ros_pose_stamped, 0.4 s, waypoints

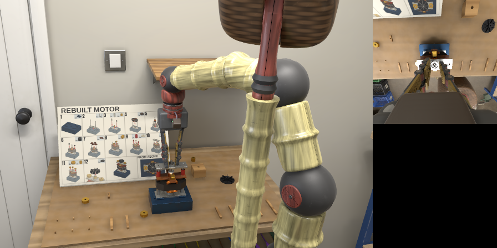R 526 99 188, -1 0 -100, -20 -98 1, 24. Base. Camera -439 520 766, 83 -40 -39, -42 -91 5
pose: {position: {x: 0.5257, y: 0.0995, z: 0.1882}, orientation: {x: 0.995, y: -0.100, z: -0.003, w: 0.003}}
gripper: {position: 0.0239}
base: {forward: 0.0000, left: 0.0000, turn_left: 0.000}

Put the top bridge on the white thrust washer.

pose: {position: {x: 0.5255, y: 0.0991, z: 0.1723}, orientation: {x: 0.995, y: -0.100, z: -0.003, w: 0.003}}
gripper: {position: 0.0144}
base: {forward: -0.0001, left: -0.0001, turn_left: 0.000}
